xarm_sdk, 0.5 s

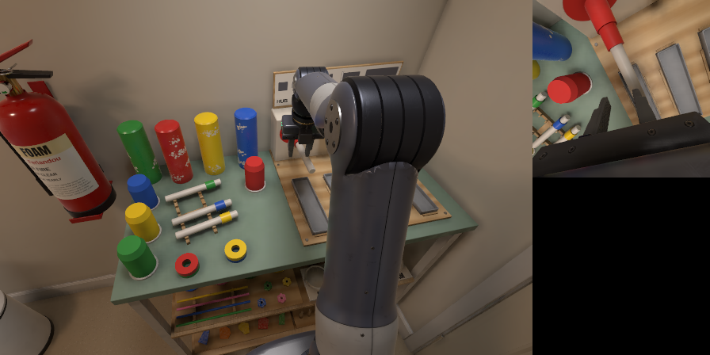R 579 -81 169, 17 -2 -99, -16 -99 -1, 38. Base. Head -12 44. Camera 21 136 637, 70 -15 -70, -21 -98 0
arm.set_servo_cartesian([579.2, -80.7, 169.2, -179.5, -9.7, -9.4])
arm.set_gripper_position(292)
base.move(0.0, 0.0, 0.0)
head.move(-12.1, 44.0)

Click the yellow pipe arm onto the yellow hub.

arm.set_servo_cartesian([547.7, 8.3, 159.6, -178.6, -9.5, -31.5])
